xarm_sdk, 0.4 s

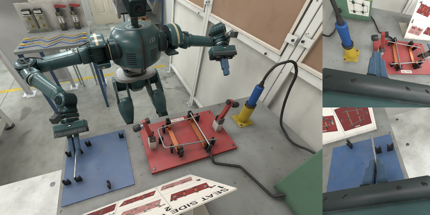R 522 -404 73, 77 -7 -63, -9 -100 0, 5. L 473 282 234, 80 -20 -57, -24 -97 0, 0. Base. Camera 940 -232 635, -65 28 -70, 39 92 0
right.set_servo_cartesian([522.4, -404.1, 73.5, 179.9, -51.0, -5.3])
right.set_gripper_position(41)
left.set_servo_cartesian([473.1, 282.2, 234.2, 179.7, -55.3, -13.7])
left.set_gripper_position(0)
base.move(0.0, 0.0, 0.0)

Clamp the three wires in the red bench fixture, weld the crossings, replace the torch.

right.set_servo_cartesian([522.9, -333.0, 141.3, 181.4, -50.9, -6.4])
right.set_gripper_position(0)
left.set_servo_cartesian([472.9, 282.2, 234.2, 179.7, -55.4, -13.6])
left.set_gripper_position(9)
